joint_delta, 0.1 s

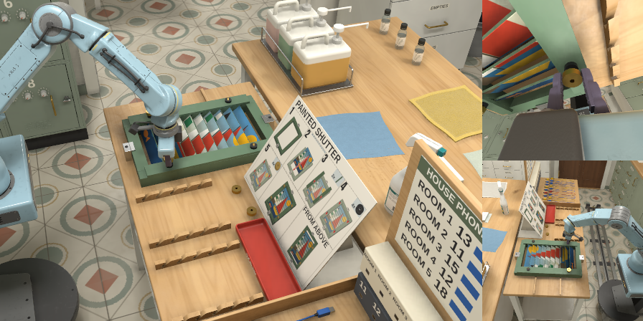R joints -10 43 -37 98 16 59 -40, 575 -135 911, 0 0 -100, -28 -96 0, 26. Torso joints 495. Base. Camera 329 -1312 1968, 28 69 -67, 93 -36 2

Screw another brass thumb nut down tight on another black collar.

R501502502502503496500474 B500500500
